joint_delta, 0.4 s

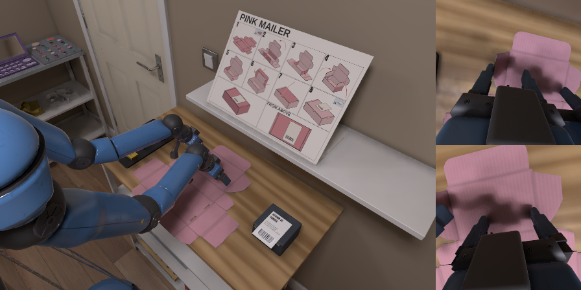R joints -21 28 55 -11 -58 24, 657 -33 869, 46 0 -89, 1 -100 0, 94. L joints -12 26 65 -5 -61 15, 686 100 912, 51 -3 -86, 1 -100 4, 63. Torso joints 779. Base. Camera 86 -591 1808, 52 50 -70, 69 -72 0

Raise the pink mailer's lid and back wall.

R504525430503535502501 L517516443608554474497 T498 B500500500
